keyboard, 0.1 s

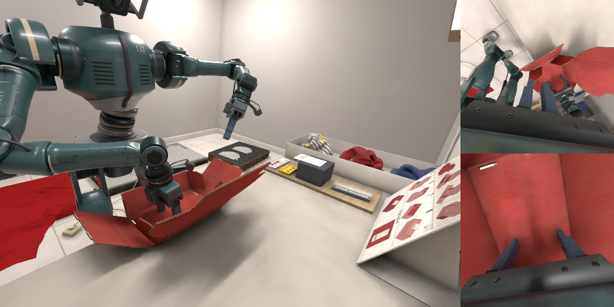R -149 407 518, 12 99 13, 75 0 -67, 76. L 4 230 753, -29 88 -38, 16 -35 -92, 16. Base. Camera 1223, 3 37 93, 100 -7 0

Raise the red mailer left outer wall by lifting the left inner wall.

R> a1 r21 s1 z8 L> d5 f2 w1 k1 e3 l2
